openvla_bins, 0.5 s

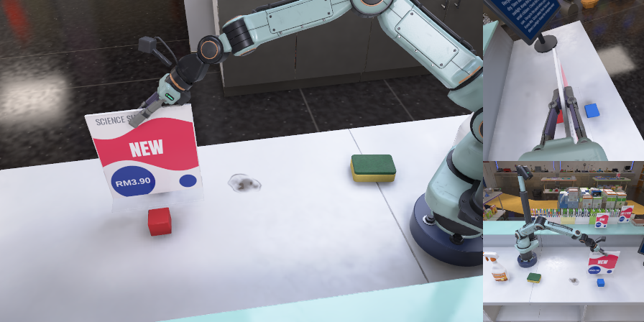R -199 -84 829, -75 55 36, -12 -65 75, 6. Camera 721, -5 -75 -66

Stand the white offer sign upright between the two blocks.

129 147 145 128 127 127 103
